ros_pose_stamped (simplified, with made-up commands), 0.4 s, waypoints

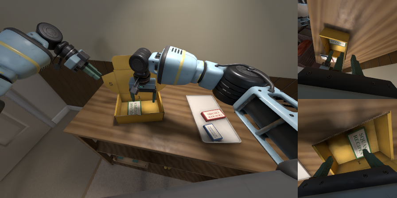R 554 -24 112, 2 0 -100, 18 98 0, 92. L 659 196 204, -5 -57 -82, 100 -3 -5, 23. Base. Head -7 46. Camera 198 -10 481, 69 -8 -72, -12 -99 0
right_pose: {position: {x: 0.5541, y: -0.0242, z: 0.1122}, orientation: {x: 0.092, y: 0.996, z: -0.001, w: 0.011}}
right_gripper: {position: 0.0924}
left_pose: {position: {x: 0.6592, y: 0.1961, z: 0.2037}, orientation: {x: 0.678, y: 0.671, z: -0.231, w: 0.193}}
left_gripper: {position: 0.0227}
base: {forward: 0.0000, left: 0.0000, turn_left: 0.000}
head: {pan: -0.119, tilt: 0.800}

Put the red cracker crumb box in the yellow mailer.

right_pose: {position: {x: 0.5334, y: -0.1278, z: 0.1092}, orientation: {x: 0.257, y: 0.966, z: -0.001, w: 0.005}}
right_gripper: {position: 0.0854}
left_pose: {position: {x: 0.6593, y: 0.1962, z: 0.2046}, orientation: {x: 0.678, y: 0.671, z: -0.231, w: 0.193}}
